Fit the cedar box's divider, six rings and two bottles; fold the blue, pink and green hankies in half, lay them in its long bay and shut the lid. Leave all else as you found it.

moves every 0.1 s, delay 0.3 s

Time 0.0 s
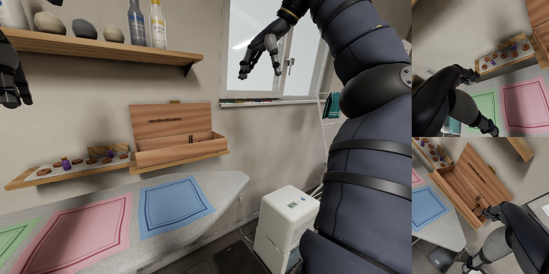C518 R543487369500600500429500570096t515488623i521606624m504606625r487607622l472604602e574503311 L410505321500600500571500430096t515512623i521394624m504394625r487393622l472396602e432506240 E455517

hold
E510503
E534509
E568517
E599525
E619530
E623531
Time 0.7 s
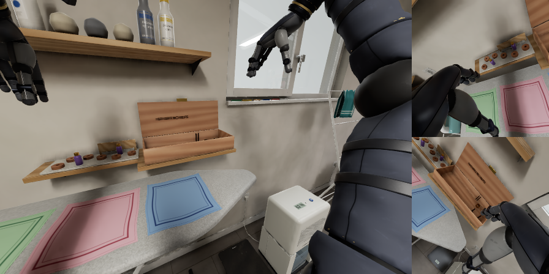C520 R560486363500600500438500579096t515488623i521606624m504606625r487607622l472604602e584502302 L422505331500600500562500422096t515512623i521394624m504394625r487393622l472396602e434505248 E462519

E609528
E579520
hold
hold
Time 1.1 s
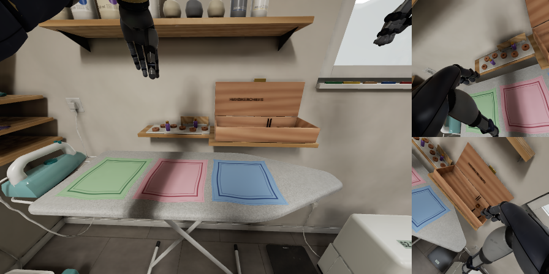C527 R618484318500600500484500599096t515488623i521606624m504606625r487607622l472604602e609500253 L483502358500600500516500401096t515512623i521394624m504394625r487393622l472396602e453503280 E491526

hold
hold
hold
hold
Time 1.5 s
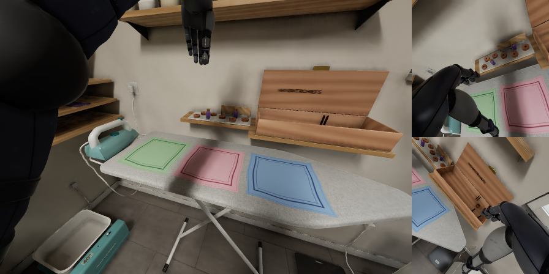C529 R631483299500600500500500600096t515488623i521606624m504606625r487607622l472604602e612499237 L503501359500600500500500400096t515512623i521394624m504394625r487393622l472396602e462502287 E500528

hold
E497507
E486530
E471563
E457593
E449611
E450609
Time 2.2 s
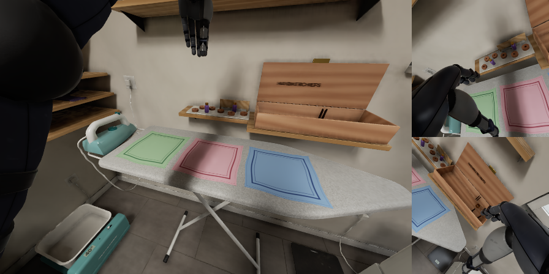C533 R629481303500600500497500600096t515488623i521606624m504606625r487607622l472604602e612497240 L499500360500600500503500400096t515512623i521394624m504394625r487393622l472396602e460500286 E498532

E459588
E475554
hold
hold
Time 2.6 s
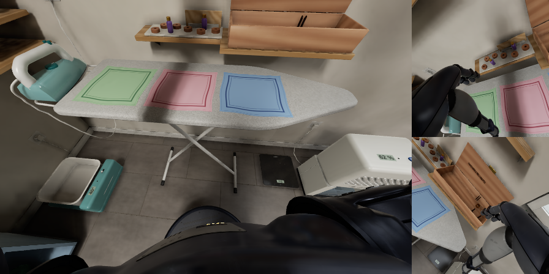C561 R609471333500600500475500597096t515488623i521606624m504606625r487607622l472604602e606487268 L471490360500600500525500403096t515512623i521394624m504394625r487393622l472396602e448490279 E485561

hold
hold
hold
hold
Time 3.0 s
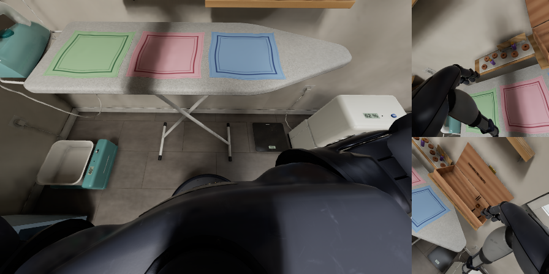C567 R605470339500600500471500596096t515488623i521606624m504606625r487607622l472604602e605486273 L466488360500600500529500404096t515512623i521394624m504394625r487393622l472396602e447489278 E483566

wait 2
Re505500498 Le493496499
Le488493499
Re510499494 Le485492499
Re511499494 Le485491499
R500501499e513498494 Le484490499
Re514498494 L500501500e484488499
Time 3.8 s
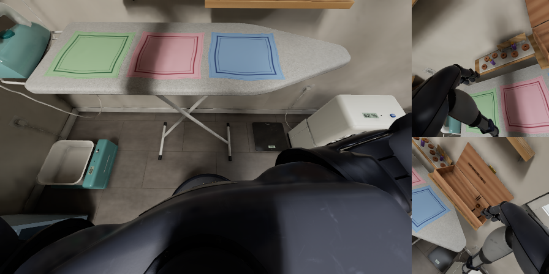C567 R605472339500600500471500596096t515488623i521606624m504606625r487607622l472604602e608487272 L466490360500600500529500404096t515512623i521394624m504394625r487393622l472396602e442488278 E483566

R500501500e514498494 Le483487499
Re515497495 Le483486499
Re515497495 Le483485499
Re515497495 Le484485500
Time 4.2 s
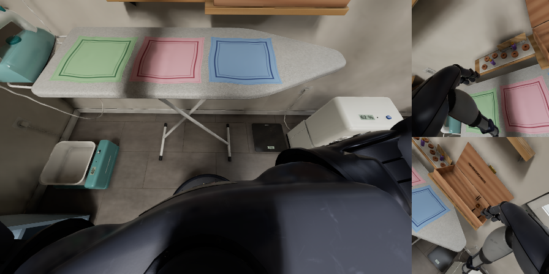C567 R605477339500600500471500596096t515488623i521606624m504606625r487607622l472604602e613491269 L466495360500600500529500404096t515512623i521394624m504394625r487393622l472396602e436489278 E483566

Re515497496 Le485485500
Re514497497 Le485484500
Re514497498 Le486484500
Re513497499 Le487484501
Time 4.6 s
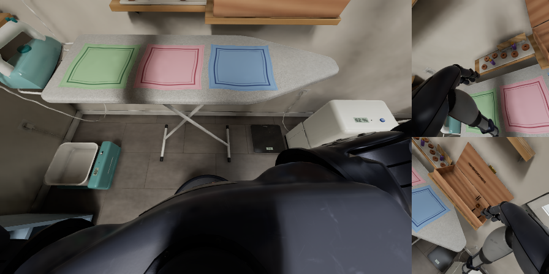C567 R605484339500600500471500596096t515488623i521606624m504606625r487607622l472604602e618497268 L466502360500600500529500404096t515512623i521394624m504394625r487393622l472396602e431491278 E483566

Re512498499 Le488484501
Re511498500 Le489485501
Re510499501 Le490485501
Re510499502 Le491485501
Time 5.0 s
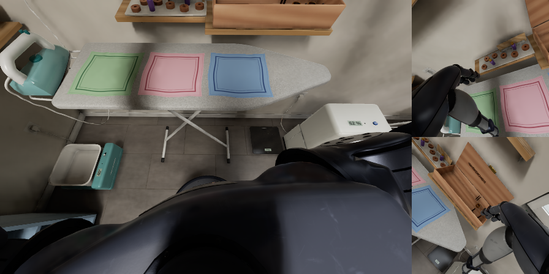C567 R605495339500600500471500596096t515488623i521606624m504606625r487607622l472604602e626506266 L466513360500600500529500404096t515512623i521394624m504394625r487393622l472396602e423492278 E483566

Re509500503 Le491485501
Re509500504 Le492485501
Re508501505 Le492485502
R500499500e507502506 Le493485502
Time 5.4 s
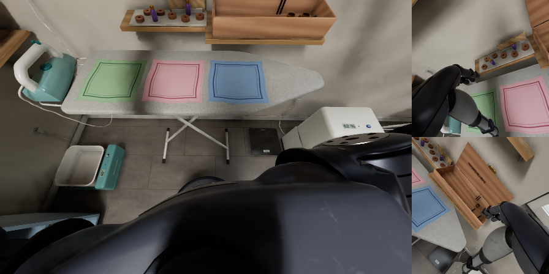C567 R605504339500600500471500596096t515488623i521606624m504606625r487607622l472604602e630515267 L466522360500600500529500404096t515512623i521394624m504394625r487393622l472396602e419495279 E483566

Re506502507 Le494487501
Re504503506 Le495490501
Re503503506 Le496491501
Re502502506 Le497492501
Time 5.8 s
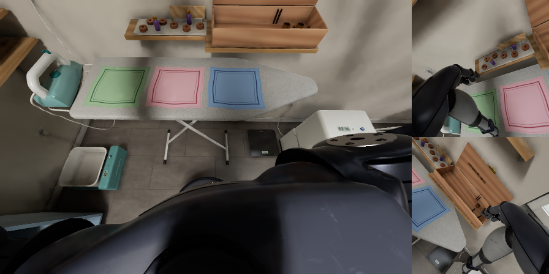C567 R605513339500600500471500596096t515488623i521606624m504606625r487607622l472604602e633525270 L466531360500600500529500404096t515512623i521394624m504394625r487393622l472396602e416498279 E483566

Re501502505 Le498494501
Re501501504 L500499499e498495501
Le499496500
hold
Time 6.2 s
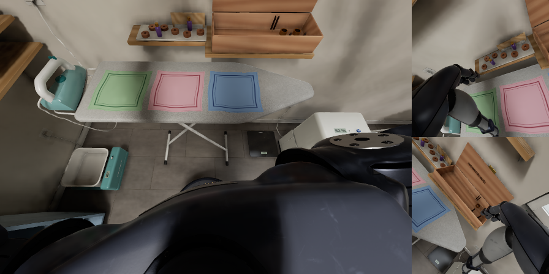C567 R605518339500600500471500596096t515488623i521606624m504606625r487607622l472604602e634531272 L466536360500600500529500404096t515512623i521394624m504394625r487393622l472396602e415500280 E483566

L499499500
R500498500
hold
hold
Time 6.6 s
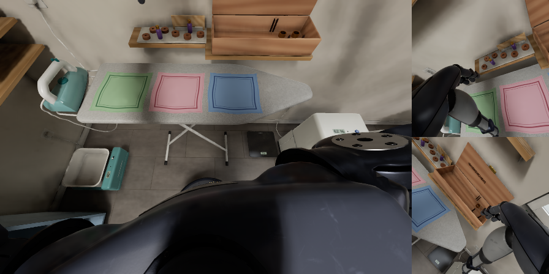C567 R605520339500600500471500596096t515488623i521606624m504606625r487607622l472604602e635534273 L466538360500600500529500404096t515512623i521394624m504394625r487393622l472396602e415500280 E483566

hold
B504500500
B515500500
B530500500
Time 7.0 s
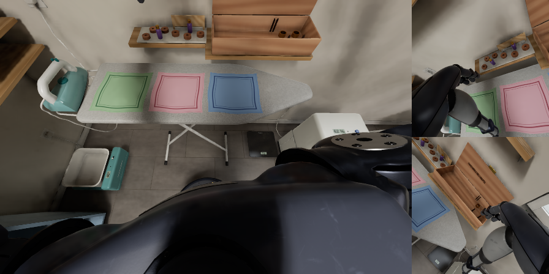C567 R605520339500600500471500596096t515488623i521606624m504606625r487607622l472604602e635533272 L466538360500600500529500404096t515512623i521394624m504394625r487393622l472396602e415500280 E483566

B544500500
B552500500
B554500500
B550500500
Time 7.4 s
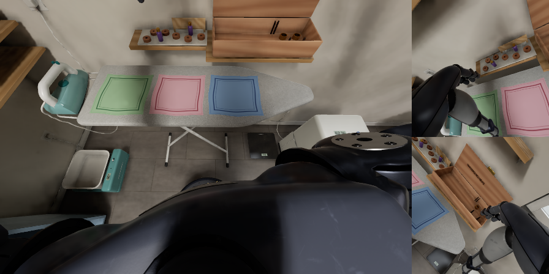C566 R605519339500600501471499596096t515488623i521606624m504606625r487607622l472604602e633534277 L465537360500600501529501404096t515512623i521394624m504394625r487393622l472396602e413500284 E483566

B541500500
B527500500
B512500500
B503500496
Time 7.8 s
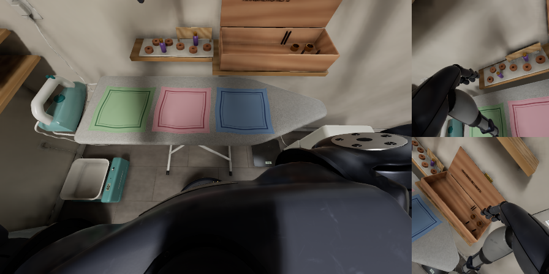C567 R605520339500600499471501596096t515488623i521606624m504606625r487607622l472604602e635533271 L465538360500600499529499404096t515512623i521394624m504394625r487393622l472396602e415500278 E483566

B500500489
B501500479
L501500502 B503500470
R500501502 L501501503 B504500462
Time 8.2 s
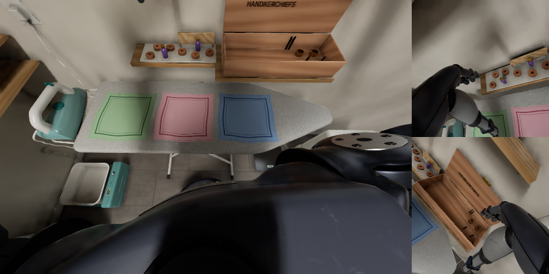C567 R605520339500600500471500596096t515488623i521606624m504606625r487607622l472604602e635533272 L466538360500600500529500404096t515512623i521394624m504394625r487393622l472396602e415500279 E483566

R501501501 B505500456
L501500499 B505500449
L501499498 B506500442
R501499498 B506500436
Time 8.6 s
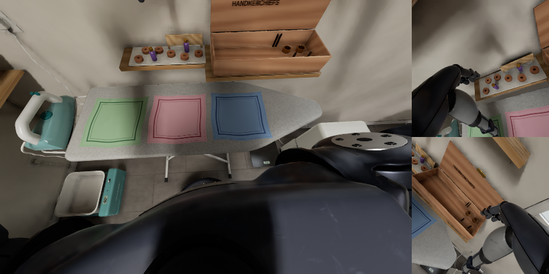C567 R605520338500600500471500596096t515488623i521606624m504606625r487607622l472604602e636534270 L466538360500600500529500404096t515512623i521394624m504394625r487393622l472396602e416500281 E483566

L501500500 B507500431
L501500501 B508499426
B508499423
B508499421
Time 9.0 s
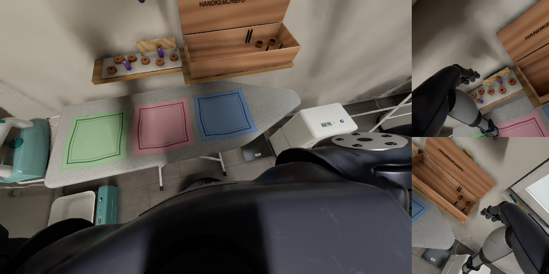C567 R606519338500600500471500596096t515488623i521606624m504606625r487607622l472604602e635534273 L466538360500600500529500404096t515512623i521394624m504394625r487393622l472396602e415500280 E483566

B508499419
B509499417
R500500499 B509499418
L500500500 B508499419
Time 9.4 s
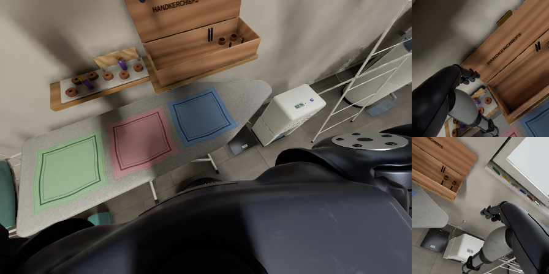C567 R606520338500600500471500596096t515488623i521606624m504606625r487607622l472604602e636534269 L466538360500600500529500404096t515512623i521394624m504394625r487393622l472396602e417500283 E483566

B508499421
B508499423
B507499427
B507499431
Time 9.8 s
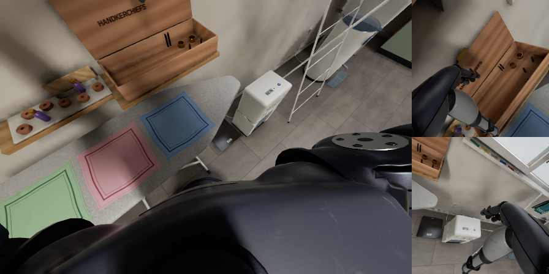C567 R606520338500600500471500596096t515488623i521606624m504606625r487607622l472604602e635534272 L466538360500600500529500404096t515512623i521394624m504394625r487393622l472396602e415500280 E483566

B507499437
B506499443
B505499449
R499499500 L498500499 B504500456
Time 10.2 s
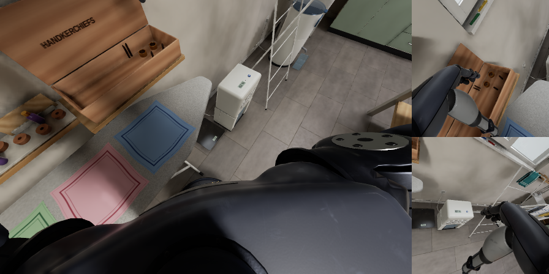C567 R606520338500600500471500596096t515488623i521606624m504606625r487607622l472604602e635534273 L466538360500600500529500404096t515512623i521394624m504394625r487393622l472396602e415500280 E483566

B504500463
B503500471
R498500500 B502500479
B501500488
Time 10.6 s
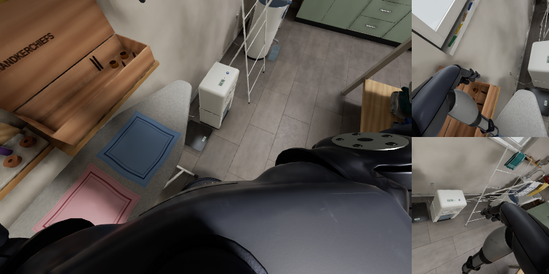C567 R606520338500600500471500596096t515488623i521606624m504606625r487607622l472604602e635534271 L466538360500600500529500404096t515512623i521394624m504394625r487393622l472396602e415500281 E483566

R498500500 L498499499
hold
R499499500
hold
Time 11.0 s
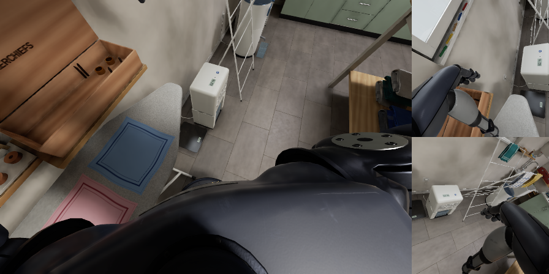C567 R605520338500600500471500596096t515488623i521606624m504606625r487607622l472604602e635534272 L466538360500600500529500404096t515512623i521394624m504394625r487393622l472396602e415500280 E483566

hold
hold
E512492
E538473
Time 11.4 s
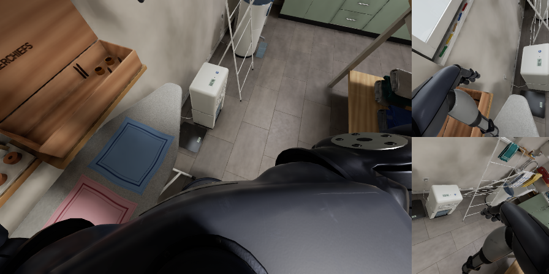C567 R605519339500600500471500596096t515488623i521606624m504606625r487607622l472604602e635533272 L466538360500600500529500404096t515512623i521394624m504394625r487393622l472396602e415500280 E483566

E572448
E601425
E618413
E618413
E601426
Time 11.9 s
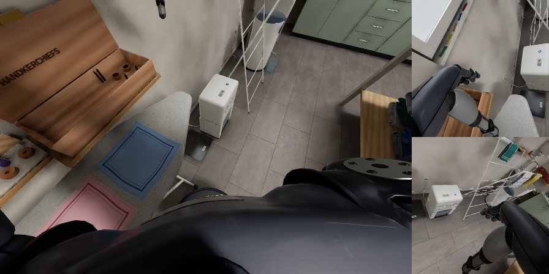C559 R623522316500600500489500599096t515488623i521606624m504606625r487607622l472604602e640536246 L489540363500600500511500401096t515512623i521394624m504394625r487393622l472396602e425503293 E493558

E568450
hold
hold
hold
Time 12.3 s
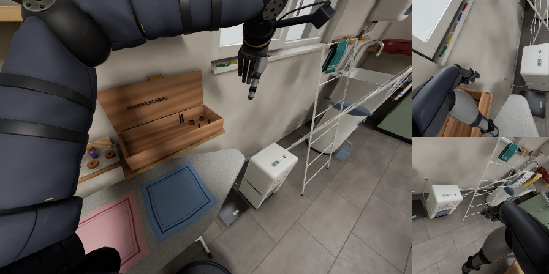C539 R648529249500600500536500593096t515488623i521606624m504606625r487607622l472604602e631543178 L551547351500600500464500407096t515512623i521394624m504394625r487393622l472396602e462510319 E521538

hold
hold
hold
hold
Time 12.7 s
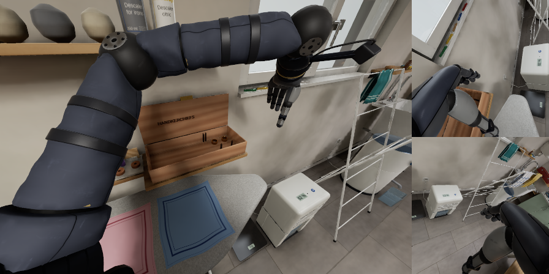C535 R649530237500600500543500590096t515488623i521606624m504606625r487607622l472604602e626544168 L561548347500600500457500410096t515512623i521394624m504394625r487393622l472396602e469511322 E526534

R500501500
Re505505504 L500501500e499496502
Re509508509 Le499492503
Re511510513 Le498490504
R500500501e511511515 L500500500e499491504
Re509508515 Le499492503
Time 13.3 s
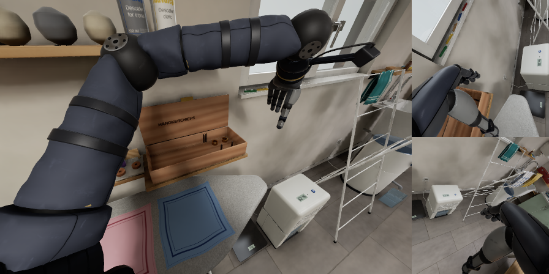C535 R649533237500600500544500590096t515488623i521606624m504606625r487607622l472604602e628548170 L561551347500600500457500410096t515512623i521394624m504394625r487393622l472396602e469512323 E526534

R499500500 L499500500
hold
hold
hold
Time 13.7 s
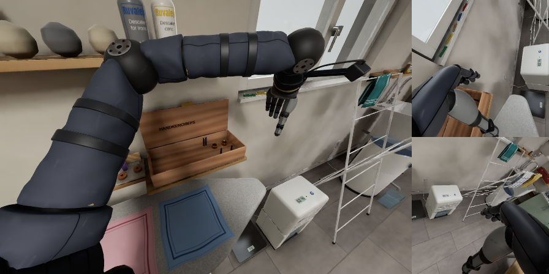C535 R649538237500600500543500590096t515488623i521606624m504606625r487607622l472604602e632557176 L561556347500600500457500410096t515512623i521394624m504394625r487393622l472396602e468513324 E526534

hold
hold
L500501501
L498503502
L495507503499499500500e497510508
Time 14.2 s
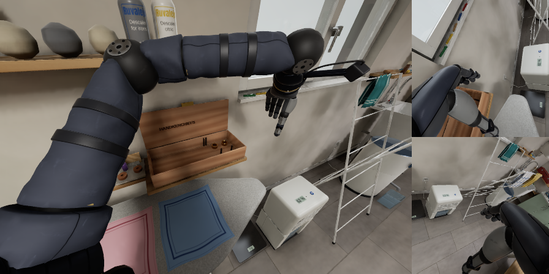C535 R649537237500600500543500590096t515488623i521606624m504606625r487607622l472604602e632557175 L561555347500600500457500410096t515512623i521394624m504394625r487393622l472396602e468513324 E526534

L491512506e495520515
L487517511499498501500e492528518
L483520515498496501500e490533519
L479522518498494500500e487540520
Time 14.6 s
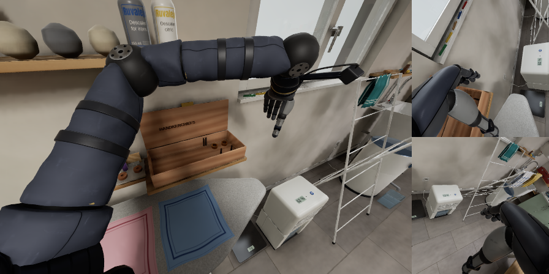C535 R649538237500600500543500590096t515488623i521606624m504606625r487607622l472604602e632557176 L559558348500600499457499410096t515512623i521394624m504394625r487393622l472396602e468515325 E526534

L473523522499492499500e483546520
L467525525500490499500e480550517
L462526527500487499500e479551513
L458526528500485500500e476548508
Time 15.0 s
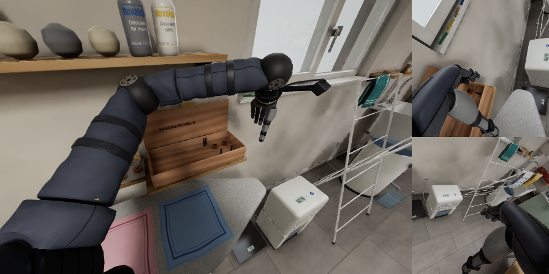C535 R649538237500600500543500590096t515488623i521606624m504606625r487607622l472604602e632557176 L550568356500600497465497406096t515512623i521394624m504394625r487393622l472396602e461535336 E526534

Re500499499 L456524527501484500500e477545504
L455522523501484501500e478542500
L457520519501485501500e478535498
L462517516501487502500e483526497
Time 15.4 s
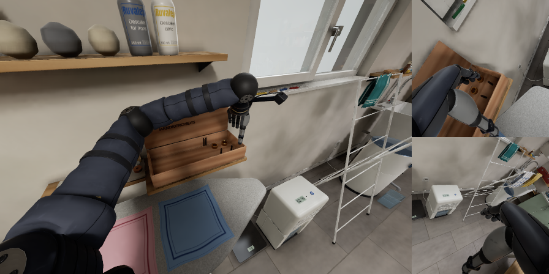C535 R649537237500600500543500590096t515488623i521606624m504606625r487607622l472604602e632556175 L532579368502600498486498401096t515512623i521394624m504394625r487393622l472396602e451556339 E526534

L470512511501490502500e487519497
L480508507501493501500e490515497
L489504503501496501500
hold
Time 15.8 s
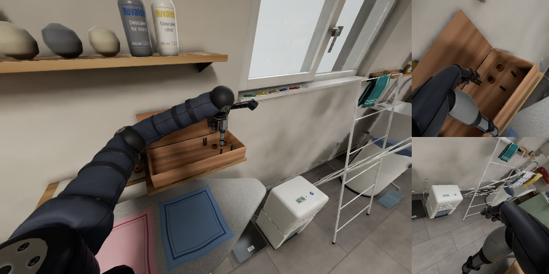C535 R649538237500600500543500590096t515488623i521606624m504606625r487607622l472604602e632557176 L517586374501600499505499400096t515512623i521394624m504394625r487393622l472396602e444567339 E526534

hold
hold
hold
R500499500
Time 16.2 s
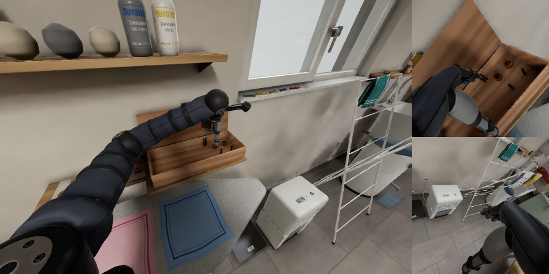C535 R649538237500600500543500590096t515488623i521606624m504606625r487607622l472604602e632557176 L512587376500600500510500400096t515512623i521394624m504394625r487393622l472396602e441571338 E526534

R500497500e499496498
R500493500e500493499 L500501500e499497499
R500490500e500490501 Le498495499
R499487500e501488501 Le497494498
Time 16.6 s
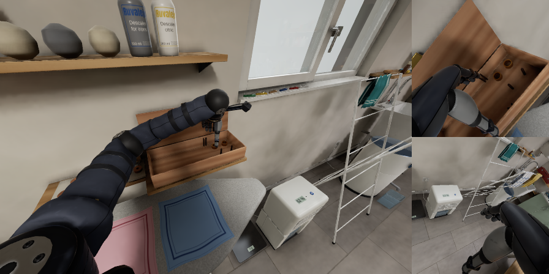C535 R649537237500600500543500590096t515488623i521606624m504606625r487607622l472604602e632557175 L513588376500600500510500400096t515512623i521394624m504394625r487393622l472396602e441571338 E526534

R499484500e500485501 Le497492498
R500482500e500483501 Le496491498
R500481500e500482501 Le496490498
R500480500e500481500 Le496490497
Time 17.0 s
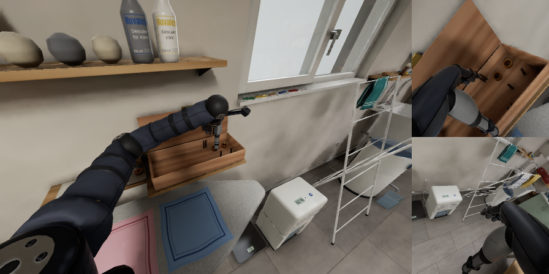C535 R649537237500600500543500590096t515488623i521606624m504606625r487607622l472604602e632557175 L513594376500600500510500400096t515512623i521394624m504394625r487393622l472396602e440574337 E526534

R500480500e500480500 Le496489497
R500480500e500481501 Le497489497
R499481500e501482501 Le497489497
R499483500e500484501 L500500500e498490498
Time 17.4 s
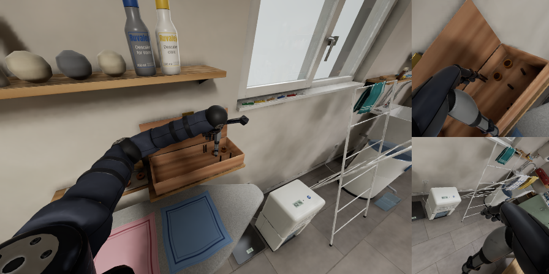C535 R649537237500600500543500590096t515488623i521606624m504606625r487607622l472604602e632558175 L513601376500600500509500400096t515512623i521394624m504394625r487393622l472396602e439578337 E526534

R500485500e500486500 Le498491498
R500487500e500487500 Le498493498
R500491500e500491500 L500499500
R500495500e500495500
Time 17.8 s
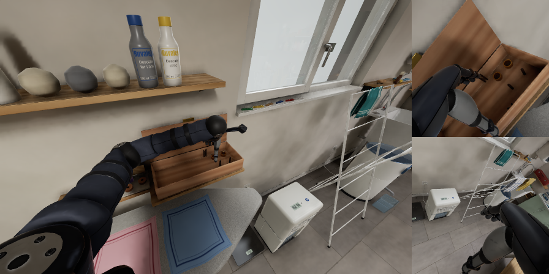C535 R649538237500600500543500590096t515488623i521606624m504606625r487607622l472604602e632557176 L513610376500600500509500400096t515512623i521394624m504394625r487393622l472396602e438581335 E526534

hold
hold
hold
Le503509498
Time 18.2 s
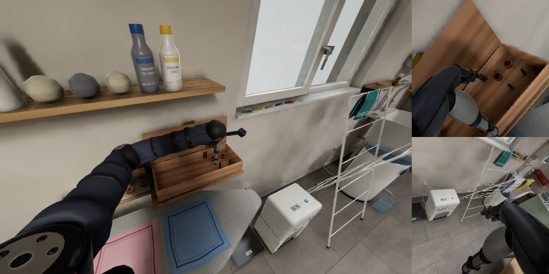C535 R649538237500600500543500590096t515488623i521606624m504606625r487607622l472604602e632557176 L513612376500600500510500400096t515512623i521394624m504394625r487393622l472396602e437582335 E526534

Le508524494
Le513533491
L500500500e516534489
Le518533488
Le521532486
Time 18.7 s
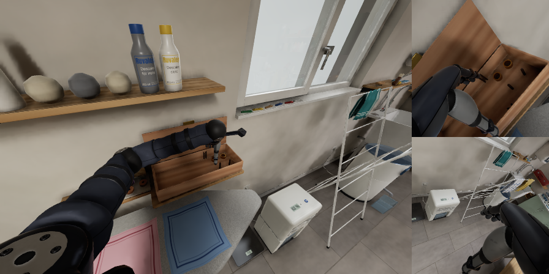C535 R649538237500600500543500590096t515488623i521606624m504606625r487607622l472604602e632557176 L513612376500600500509500400096t515512623i521394624m504394625r487393622l472396602e440591333 E526534

Le523531484
Le526529483
Le527527482
Le529524481
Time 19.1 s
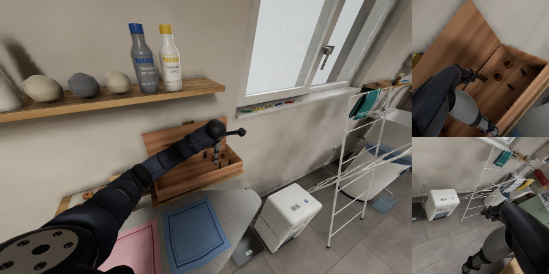C535 R649538237500600500543500590096t515488623i521606624m504606625r487607622l472604602e632557175 L513612376500600500509500400096t515512623i521394624m504394625r487393622l472396602e447601328 E526534

Le531521480
Le533518479
Le529514482
hold
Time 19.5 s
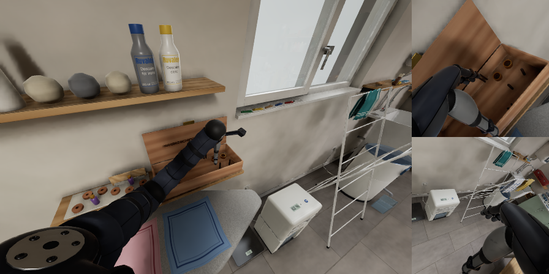C535 R649538237500600500543500590096t515488623i521606624m504606625r487607622l472604602e632557176 L513612376500600500509500400096t515512623i521394624m504394625r487393622l472396602e459613321 E526534

hold
R499499500 L499500500
L499500500
Lt500499500i500501500m500501500r500501500
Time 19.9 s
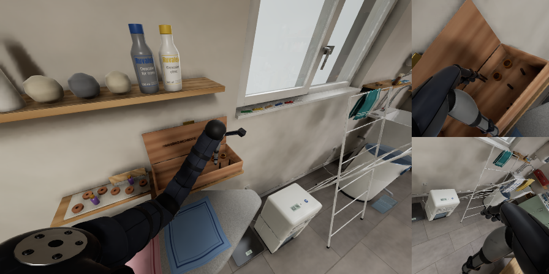C535 R649538237500600500543500590096t515488623i521606624m504606625r487607622l472604602e632557176 L512612376500600500509500400096t515512623i521394624m504394625r487393622l472396602e469619314 E526534

L497500499t500497501i500502501l500501500
L491500499501499500500t500489503i500507502m500506500r500504500l500503501e485500503
L482501498502499500500t500498501i500502501m500503500l500502501e476502502
L474502497503498500500t500499500i500501500m500501500r500501500l500499500
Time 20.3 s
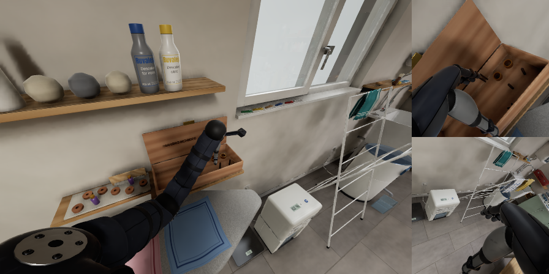C535 R649537237500600500543500590096t515488623i521606624m504606625r487607622l472604602e632557175 L512612376500600500510500400096t515511623i521395624m504394625r487394622l472396602e469619314 E526534

L468502496504498500500i500500499m500501500r500504500l500503502
L462502495505498501500t500489502i500506501m500504500r500506500l500506503
L459502495506497501500t500497500i500504500r500503500l500501500
L459503495506497501500t500498500i500505500m500505500r500505500l500501501
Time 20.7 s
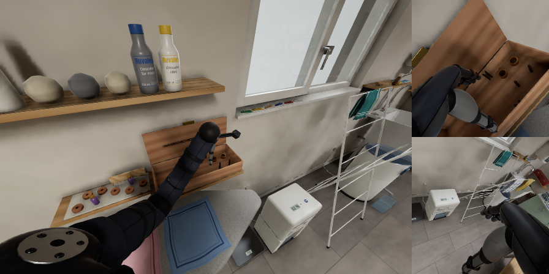C535 R649538237500600500543500590096t515488623i521606624m504606625r487607622l472604602e632557176 L505613375500600503511503401094t515507624i521399626m504398625r488397622l472397603e461620314 E526534

L463503495505497501500t500497499m500505500r500505500l500504502
L468502496504498501500t500495499i500504500m500505500r500505500l501504502
L475502497503499501500t500501499i500504500m500505500r500504500l501505502
L481502498502499501500t500499499
